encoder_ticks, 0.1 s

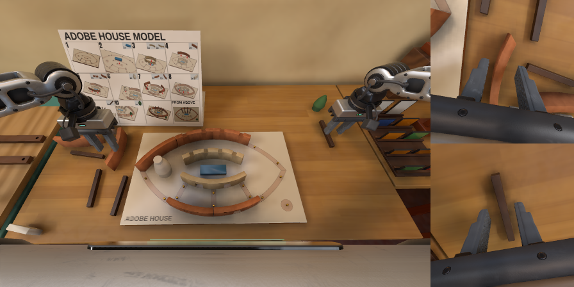R joints 84 61 -112 81 -89 63 -160, 456 -404 45, 0 0 -100, -1 100 0, 34. L joints 66 66 -85 105 -97 84 -141, 370 321 79, -17 0 -98, 0 100 0, 36. Torso joints 455. Base. Head 0 58. Camera 109 0 514, 53 0 -85, 0 -100 0
3006,2744,773,2973,1036,2760,226,34,2804,2797,1085,3237,945,3009,441,36,455,0,0,2048,2048,2707

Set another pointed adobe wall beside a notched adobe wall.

3006,2744,773,2973,1036,2760,226,34,2802,2789,1084,3228,942,3008,438,36,455,0,0,2048,2048,2707
